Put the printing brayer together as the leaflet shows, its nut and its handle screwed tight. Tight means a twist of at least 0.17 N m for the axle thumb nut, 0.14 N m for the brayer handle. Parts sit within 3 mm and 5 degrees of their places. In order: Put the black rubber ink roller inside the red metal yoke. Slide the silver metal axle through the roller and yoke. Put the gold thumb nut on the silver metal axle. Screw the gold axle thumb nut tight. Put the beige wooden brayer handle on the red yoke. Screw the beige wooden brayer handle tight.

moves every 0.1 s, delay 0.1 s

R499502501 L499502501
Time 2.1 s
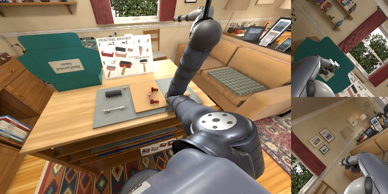C545 R545511379461505592590481539096t515488623i521606624m504606625r487607622l472604602e538594343 L404529304563501577577508437096t515512623i521394624m504394625r487393622l472396602e397609225 E461546

R497501502500500499500
R491500504499497497500
R480498507499494492500
R467496509499490487500
R454496511498486482500
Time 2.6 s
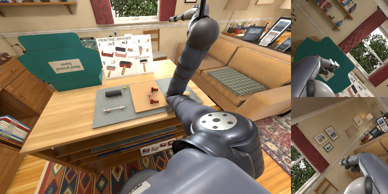C545 R539510381456509590586474544096t515488623i521606624m504606625r487607622l472604602e538593344 L404529303563501577577508437096t515512623i521394624m504394625r487393622l472396602e397609225 E461546

R441496510498482477500
R430499508499478472500
R422503504500475468500
R415508498501473464500
R411515490503470462500
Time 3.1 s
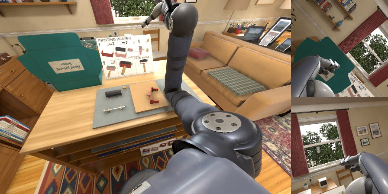C545 R502510383438539568540442571096t515488623i521606624m504606625r487607622l472604602e535587347 L404529303563501577577508437096t515512623i521394624m504394625r487393622l472396602e397609225 E461546

R411523483504468460500e490479507
R415530477505466459500e493477508
R423537472505464460500e494476507
R432544469505464461500e494476506
R443548467505463463500e494476505
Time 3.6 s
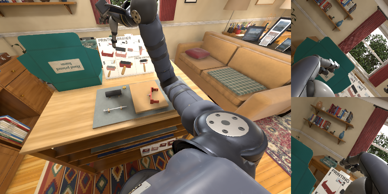C545 R458527370453580537447441561096t515488623i521606624m504606625r487607622l472604602e530576350 L404529303563501577577508437096t515512623i521394624m504394625r487393622l472396602e397609225 E461546

R454550468504464465500e497477505
R465550470502465469500e497476504
R476548474499467472500e497478503
R485544478497469476500e500478503
R491539482496472480500e500480502
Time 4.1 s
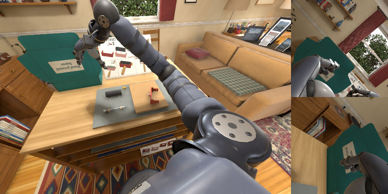C545 R439554353490597522401488506096t515488623i521606624m504606625r487607622l472604602e526563352 L404529303563501577577508437096t515512623i521394624m504394625r487393622l472396602e397609225 E461546

R496533487495476483500e500482501
R498528490494480486500e501481501 Le499499499
R500524493494484489500e504483502
R502518497494487492500e504487501 Le497500500
R502513499494490494500e504488500
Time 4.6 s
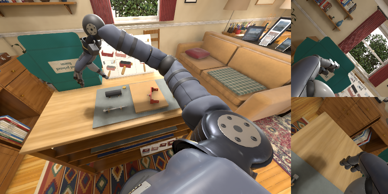C545 R439569346511599513407515467096t515488623i521606624m504606625r487607622l472604602e525553353 L404529303563501577577508437096t515512623i521394624m504394625r487393622l472396602e397609225 E461546

R501510500495492496500e504491501 Le499499498
R501507501497495498500e505494501
R500505501498497499500e505496501 Le499499500
hold
hold
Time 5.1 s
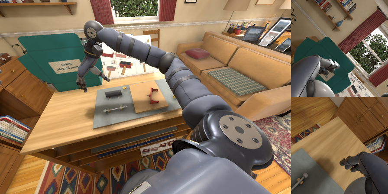C545 R440573346515599508412517456096t515488623i521606624m504606625r487607622l472604602e525550353 L404530303563501577577508437096t515512623i521394624m504394625r487393622l472396602e397609225 E461546

hold
hold
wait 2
R499502502
R498503503
hold
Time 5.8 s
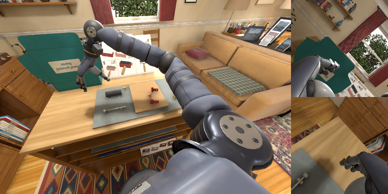C545 R440573346515599508412517456096t515488623i521606624m504606625r487607622l472604602e525550353 L404529303563501577577508437096t515512623i521394624m504394625r487393622l472396602e397609225 E461546

hold
L491515507488503506500
L483529513477505512500
L479533514473506514500
L480534514472506513500
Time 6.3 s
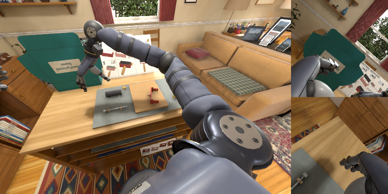C545 R440573346515599508412517456096t515488623i521606624m504606625r487607622l472604602e525550353 L400538307566525571573502432096t515512623i521394624m504394625r487393622l472396602e391603223 E461546

L481534514472506514500
L482534515472506514500
L482534515473506514500
L482534516473505514500
L482535517473505514500
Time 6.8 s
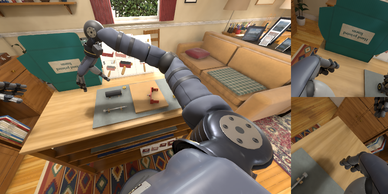C545 R440573346515599508412517456096t515488623i521606624m504606625r487607622l472604602e525550353 L390558313560571538566483427096t515512623i521394624m504394625r487393622l472396602e380585225 E461546

L483536517473506515500
L483536517473506515500e500468522
L484534516474505513500e503470523
R499502501 L489522510484503508500e503483514
hold
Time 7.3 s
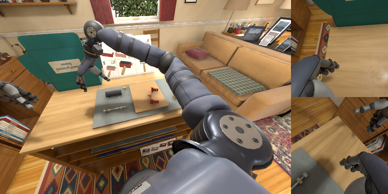C545 R440573346515599508412517456096t515488623i521606624m504606625r487607622l472604602e525550353 L381577319541591491565464434096t515512623i521394624m504394625r487393622l472396602e380568239 E461546

L499502501500500501500
hold
hold
hold
L499502503
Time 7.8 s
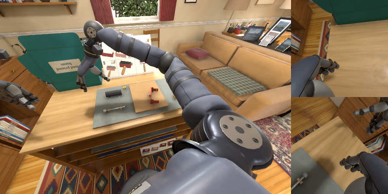C545 R440573346515599508412517456096t515488623i521606624m504606625r487607622l472604602e525550353 L381578319539591490566464434096t515512623i521394624m504394625r487393622l472396602e381567240 E461546

L498502503
L499502503
hold
L499502502
hold
B500500499
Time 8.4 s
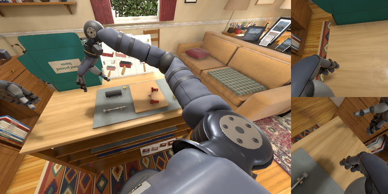C545 R440573346515599508412517456096t515488623i521606624m504606625r487607622l472604602e525550353 L380578320539591490566464434096t515512623i521394624m504394625r487393622l472396602e381567241 E461546

B500500492
B500500479
L500501503 B500500464
R501501503 L502501504 B500500451
R502501503 B500500441
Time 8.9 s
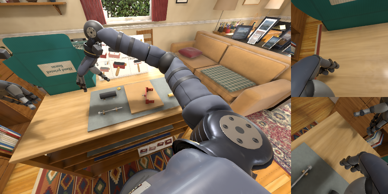C545 R440573346515598508412517456096t515488623i521606624m504606625r487607622l472604602e522550353 L380578320540591490566464434096t515512623i521394624m504394625r487393622l472396602e381567238 E461546

B500500434
B500500430
B500500428
L500501502 B500500431
B501500437
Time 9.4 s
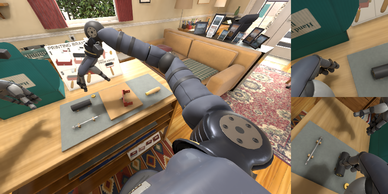C545 R440573346515599508412517456096t515488623i521606624m504606625r487607622l472604602e521550353 L381578320539591490566464434096t515512623i521394624m504394625r487393622l472396602e381567237 E461546

L498502501 B500500445
B500500455
R498501500 B500500468
L498501500 B500500483
R496502500 L497502499
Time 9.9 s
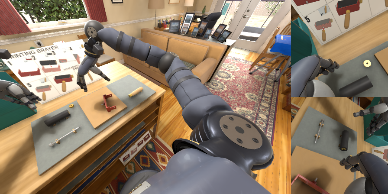C545 R440573346515599508412517456096t515488623i521606624m504606625r487607622l472604602e524550353 L381578320539591489566464434096t515512623i521394624m504394625r487393622l472396602e381567240 E461546

hold
hold
L499501502
hold
hold
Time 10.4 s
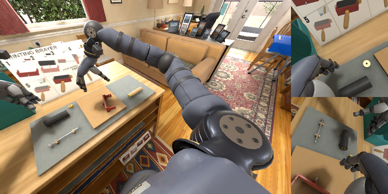C545 R440573346515599508412517456096t515488623i521606624m504606625r487607622l472604602e524550353 L380578320539591490566464434096t515512623i521394624m504394625r487393622l472396602e381567240 E461546

hold
E502500
E519502
E548504
E578507
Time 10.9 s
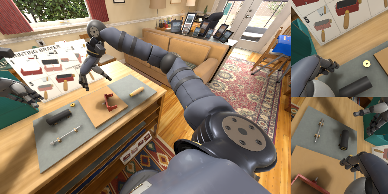C546 R445573348516599507410517460096t515488623i521606624m504606625r487607622l472604602e529550352 L384578325539591488563464431096t515512623i521394624m504394625r487393622l472396602e382567245 E464546

E597509
E596509
E574507
hold
hold
